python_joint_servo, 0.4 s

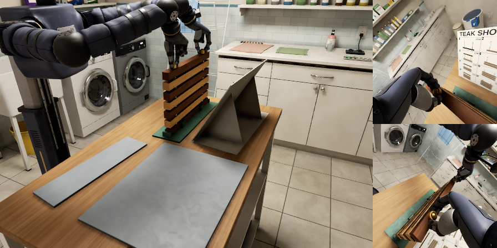R joints 89 30 -74 80 109 -76 -38, 566 -59 294, 0 0 -100, 4 100 0, 19, tips 15 30 124, 24 64 125, 6 63 125, -10 41 60, -21 40 54. L joints 100 32 -91 85 61 -97 91, 645 210 294, -1 0 -100, -74 -67 0, 17, tips 15 -30 124, 24 -62 125, 6 -63 125, -10 -40 61, -21 -39 56. Torso joints 757. Base. Camera 788 -1030 550, -16 87 -46, 99 17 -1
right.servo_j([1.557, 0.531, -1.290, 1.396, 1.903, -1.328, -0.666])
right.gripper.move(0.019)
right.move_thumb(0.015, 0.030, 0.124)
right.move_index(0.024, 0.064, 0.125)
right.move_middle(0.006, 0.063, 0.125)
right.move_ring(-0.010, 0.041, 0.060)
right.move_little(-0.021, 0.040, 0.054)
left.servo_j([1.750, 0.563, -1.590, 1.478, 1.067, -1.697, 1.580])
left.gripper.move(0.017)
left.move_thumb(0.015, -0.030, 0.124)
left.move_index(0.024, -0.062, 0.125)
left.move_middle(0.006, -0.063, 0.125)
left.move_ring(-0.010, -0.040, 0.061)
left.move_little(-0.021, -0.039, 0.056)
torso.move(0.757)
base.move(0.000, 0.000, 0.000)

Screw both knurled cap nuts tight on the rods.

right.servo_j([1.668, 0.635, -1.450, 1.714, 1.482, -1.126, 0.325])
right.gripper.move(0.003)
right.move_thumb(0.017, 0.043, 0.120)
right.move_index(0.023, 0.058, 0.123)
right.move_middle(0.006, 0.057, 0.123)
right.move_ring(-0.010, 0.042, 0.057)
right.move_little(-0.021, 0.040, 0.052)
left.servo_j([1.715, 0.763, -1.529, 1.584, 1.199, -1.274, 0.857])
left.gripper.move(0.003)
left.move_thumb(0.016, -0.043, 0.120)
left.move_index(0.023, -0.056, 0.123)
left.move_middle(0.006, -0.057, 0.123)
left.move_ring(-0.010, -0.042, 0.057)
left.move_little(-0.021, -0.040, 0.053)
torso.move(0.756)
